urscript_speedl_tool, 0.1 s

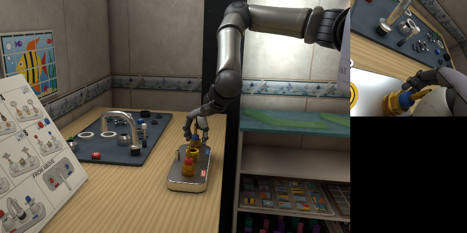R 65 338 884, 1 100 -1, -67 1 74, 42, tips 13 12 105, 20 67 105, 5 66 105, -8 33 55. Base. Camera 396, 0 29 96, 100 -1 0

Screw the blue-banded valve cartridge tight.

speedl(in_tool([-0.006, 0.000, -0.009, 0.01, -0.01, -2.08]), a=5)
rq_move(128)
set_thumb([-0.007, 0.022, 0.001])
set_index([0.000, -0.021, 0.000])
set_middle([0.000, -0.014, 0.000])
set_ring([0.000, 0.000, 0.000])
set_base([0.000, 0.000, 0.00])
